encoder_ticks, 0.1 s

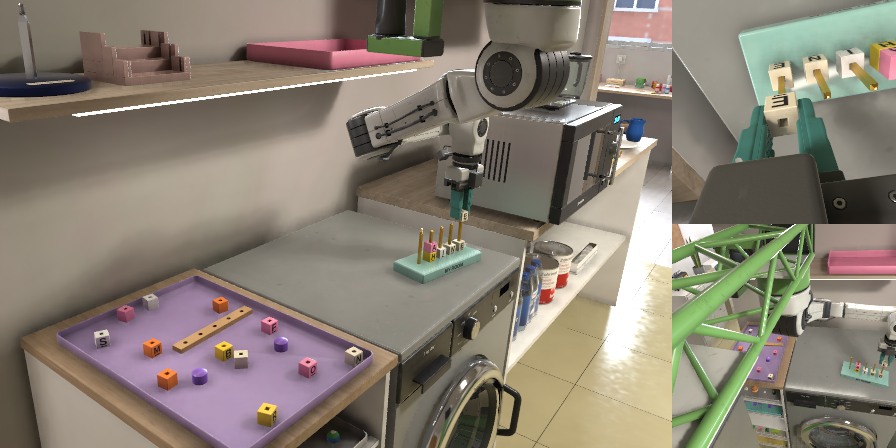R joints 4 64 89 87 -64 -90 96, 624 -385 126, 0 1 -100, 13 99 1, 23. Torso joints 579. Base. Camera -88 896 624, 62 -70 -35, -74 -67 3
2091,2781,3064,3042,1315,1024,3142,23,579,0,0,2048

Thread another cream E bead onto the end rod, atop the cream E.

2092,2769,3075,3029,1326,1039,3147,14,579,0,0,2048
